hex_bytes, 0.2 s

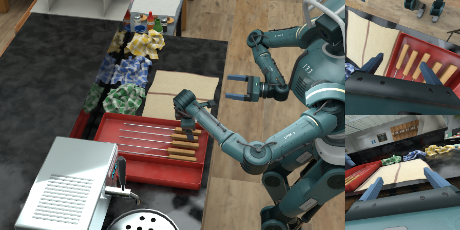R 246 1307 1622, -99 -1 15, 15 0 99, 110. L 81 1281 1369, 14 89 43, -1 43 -90, 99. Base. Camera 1359, 1 67 74, 100 -1 0

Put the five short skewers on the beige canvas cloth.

8008008008008008000007A67CF7B66567AC88419A800800800
